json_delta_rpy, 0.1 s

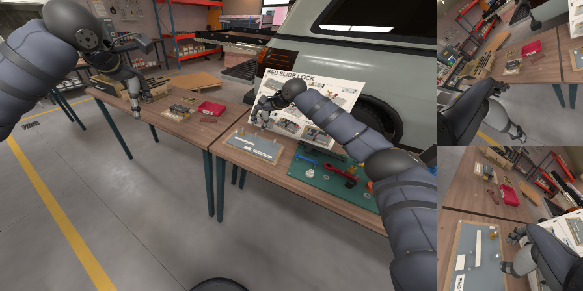R 684 -220 90, 2 2 -100, 94 34 3, 43, tips 15 18 125, 24 75 125, 7 76 126, -10 41 62, -21 39 56. L 574 203 248, 0 0 -100, -100 0 0, 96, tips 15 12 123, 21 -106 124, 4 -106 125, -13 -107 122, -28 -104 102. Base. Camera 134 -5 453, 75 -5 -66, -6 -100 0

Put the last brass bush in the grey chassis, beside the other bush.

{"right": {"position": {"x": -12.9, "y": -19.9, "z": -1.3}, "rotation": {"roll": 0.0, "pitch": -0.1, "yaw": 0.5}, "grip": 0.46, "little": {"little_x": 0.4, "little_y": -0.7, "little_z": 2.1}}}
